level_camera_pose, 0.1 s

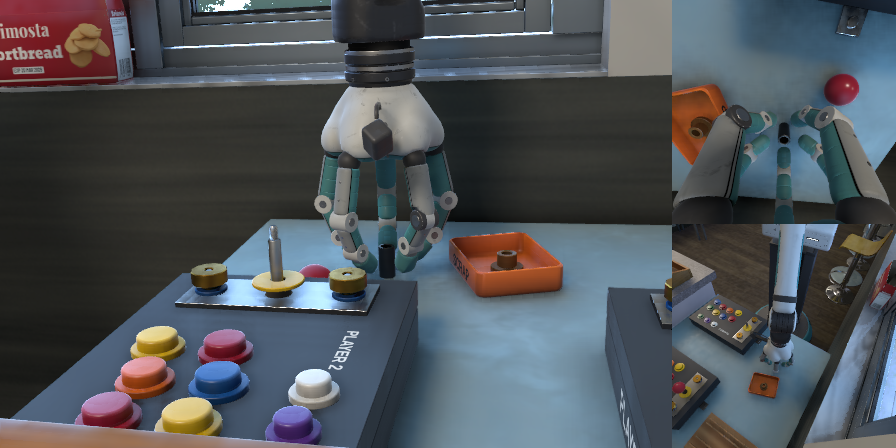R 35 223 671, 0 100 0, -51 0 86, 38, tips 0 -27 147, 26 -9 147, 16 22 146, -16 22 147, -25 -8 146. Base. Camera 1050, -1 28 96, 100 5 0
R509556418500600500449500586038t500500500i500500500m500500500r500500500l500500500 B500500500

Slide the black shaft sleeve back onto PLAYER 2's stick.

R509556418500600500449500586033t500504500i497501500m498497500r502497500l502500500
